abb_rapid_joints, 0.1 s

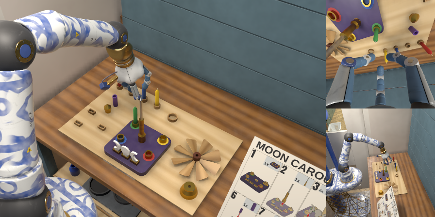R joints -39 20 -32 105 5 43 -37, 548 75 173, 28 -7 -96, 70 70 15, 31, tips 0 -23 146, 20 12 146, -21 11 146. Torso joints 532. Camera -69 -437 921, 58 39 -72, 58 -81 3
MoveAbsJ [-39.0,19.7,-31.9,105.0,4.9,42.6,-36.8], vmax, fine, tool0;
g_MoveTo 30.6;
Set_thumb [0.0,-22.8,146.1];
Set_index [20.2,12.3,146.0];
Set_middle [-20.5,11.4,146.4];
Set_torso [532.4];

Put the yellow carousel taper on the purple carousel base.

MoveAbsJ [-31.1,23.3,-25.8,99.0,7.9,42.8,-54.7], vmax, fine, tool0;
Set_thumb [0.0,-22.6,145.6];
Set_index [20.1,12.1,146.0];
Set_middle [-20.6,11.3,146.5];
